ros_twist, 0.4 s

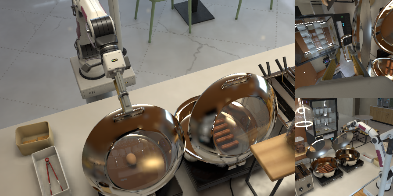R 745 -12 549, 84 -1 -54, -54 0 -84, 28. Camera 1410 -172 1390, -62 21 -76, 35 94 -2

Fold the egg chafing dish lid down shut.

twist: {linear: {x: 0.017, y: -0.001, z: -0.011}, angular: {x: 0.00, y: 0.00, z: 0.00}}
gripper: {position: 0.028}
